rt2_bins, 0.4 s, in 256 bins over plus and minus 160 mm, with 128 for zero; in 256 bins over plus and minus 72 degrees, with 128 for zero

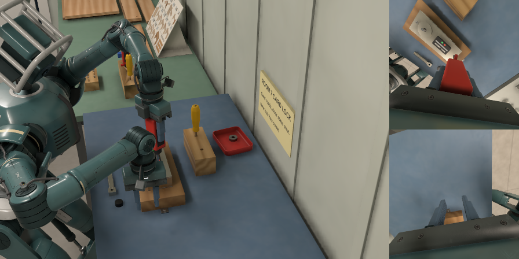R 415 -275 993, 1 0 -100, -96 -29 -1, 38. L 420 -73 1086, 1 0 -100, 72 -69 1, 42. Base. Camera 622 -1318 1932, -6 83 -55, 100 5 -2

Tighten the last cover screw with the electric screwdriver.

0 128 128 128 128 128 128 167 128 128 128 128 128 128 181 128 128 128
